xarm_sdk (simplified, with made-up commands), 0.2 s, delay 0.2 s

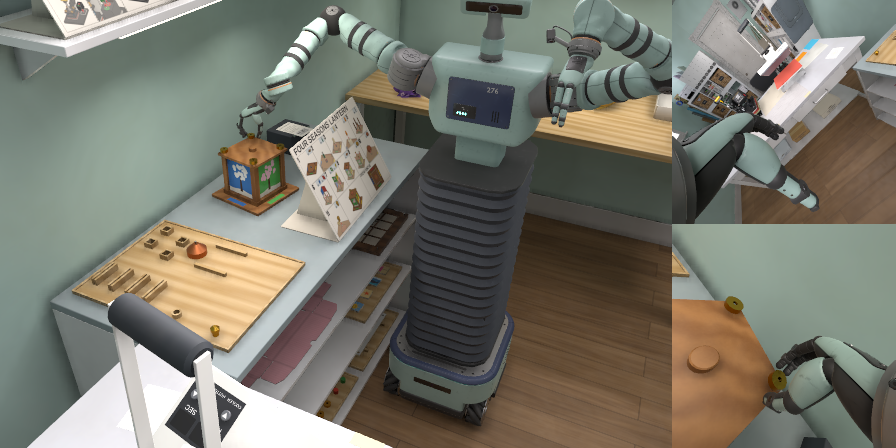R 254 -674 172, -1 0 -100, 17 -99 0, 35, tips 12 16 104, 20 63 106, 5 63 105. L 469 260 512, 0 0 -100, -100 0 0, 81, tips 13 10 103, 18 -89 104, 3 -90 105. Base. Camera 1768 380 1036, -75 -37 -55, -45 90 0
right.set_servo_cartesian([254.2, -673.7, 172.0, 180.0, 0.5, 9.5])
right.set_gripper_position(364)
right.move_thumb(12.2, 15.7, 104.1)
right.move_index(19.8, 63.1, 105.5)
right.move_middle(5.0, 62.6, 104.9)
left.set_servo_cartesian([469.3, 259.9, 512.5, -179.9, -0.1, -90.0])
left.set_gripper_position(850)
left.move_thumb(12.7, 10.3, 103.3)
left.move_index(17.8, -89.0, 104.3)
left.move_middle(3.4, -89.5, 105.2)
base.move(0.0, 0.0, 0.0)

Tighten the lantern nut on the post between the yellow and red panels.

right.set_servo_cartesian([252.9, -674.5, 171.6, 180.0, -0.1, 40.5])
right.set_gripper_position(264)
right.move_thumb(12.2, 20.7, 104.1)
right.move_index(19.8, 57.1, 105.5)
right.move_middle(5.0, 58.6, 104.9)
left.set_servo_cartesian([469.8, 259.7, 512.4, -179.9, 0.0, -90.0])
base.move(0.1, 0.0, 0.0)
